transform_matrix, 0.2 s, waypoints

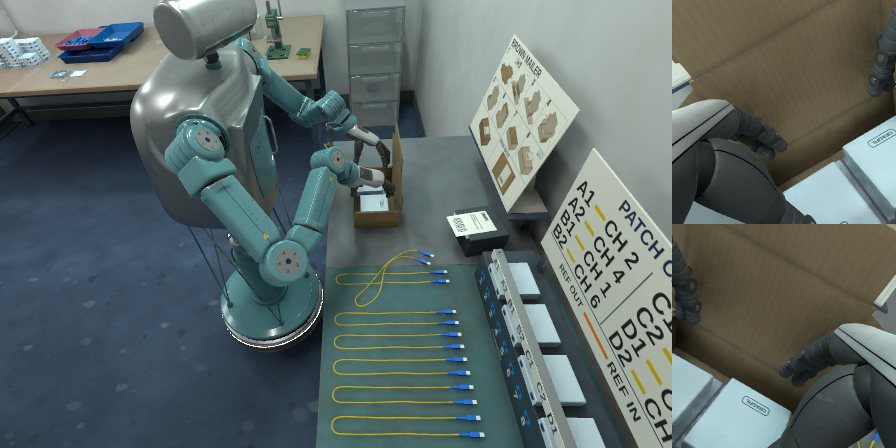R 452 -74 907, 3 31 -95, 100 2 4, 88, tips 15 -7 124, 21 96 127, 4 96 126. L 451 56 905, 3 -28 -96, -100 -1 -3, 88, tips 15 4 125, 21 -98 126, 4 -100 125. Base. Camera 416 -858 1621, -7 68 -73, 100 2 -7
right matrix: -0.026 0.999 0.029 0.452 0.951 0.016 0.309 -0.074 0.309 0.036 -0.950 0.907; gripper: 0.088; thumb: 0.015 -0.007 0.124; index: 0.021 0.096 0.127; middle: 0.004 0.096 0.126
left matrix: 0.003 -0.999 0.032 0.451 -0.959 -0.012 -0.284 0.056 0.284 -0.030 -0.958 0.905; gripper: 0.088; thumb: 0.015 0.004 0.125; index: 0.021 -0.098 0.126; middle: 0.004 -0.100 0.125
base: 0.000 0.000 0.000

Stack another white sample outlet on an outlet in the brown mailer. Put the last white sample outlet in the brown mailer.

right matrix: -0.018 0.999 0.032 0.452 0.951 0.007 0.310 -0.073 0.309 0.036 -0.950 0.908; gripper: 0.070; thumb: 0.015 0.004 0.124; index: 0.021 0.092 0.126; middle: 0.004 0.085 0.126
left matrix: 0.005 -1.000 0.023 0.451 -0.970 -0.011 -0.243 0.054 0.243 -0.021 -0.970 0.901; gripper: 0.071; thumb: 0.015 -0.003 0.124; index: 0.021 -0.087 0.126; middle: 0.004 -0.088 0.125
